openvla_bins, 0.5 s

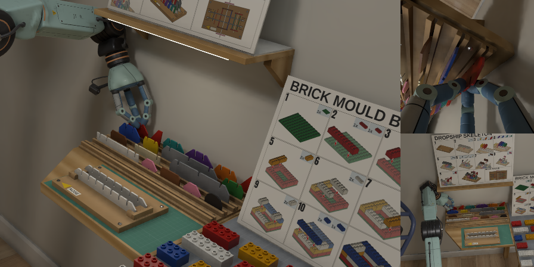R -153 -29 1352, 32 95 8, 70 -29 65, 0, tips 0 -10 147, 5 4 146, -7 5 146. Base. Camera 1322, 10 -92 -39

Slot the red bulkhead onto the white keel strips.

128 124 126 130 129 126 76 128 139 117 117 121 111 139 122 111 128 128 128
